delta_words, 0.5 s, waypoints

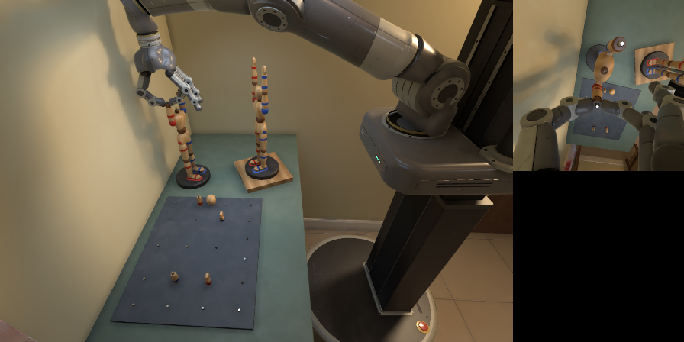R -292 346 771, 2 100 0, 99 -2 12, 11, tips 0 -20 158, 30 94 176, 0 14 160, -30 95 176. Base. Camera 692, -2 63 78, 100 4 0

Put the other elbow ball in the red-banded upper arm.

R down 3 close 11t500503498i500501500m500495498 B500500500
